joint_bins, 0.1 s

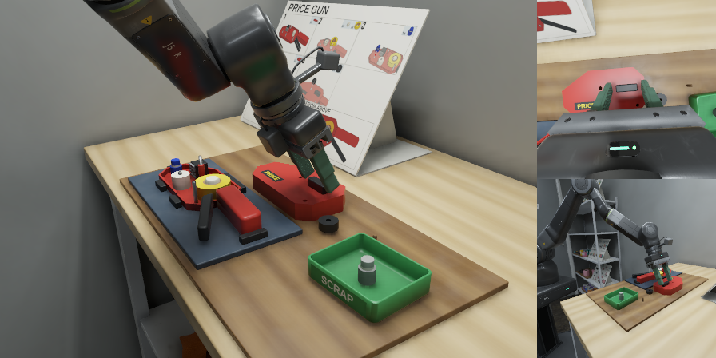R joints -24 52 73 -31 39 -113, 720 153 60, 42 -16 -89, -37 -93 0, 52. Torso joints 461. Camera 177 -204 347, 70 58 -41, 62 -78 -5

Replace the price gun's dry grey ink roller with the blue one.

128 129 128 127 127 129 120 128
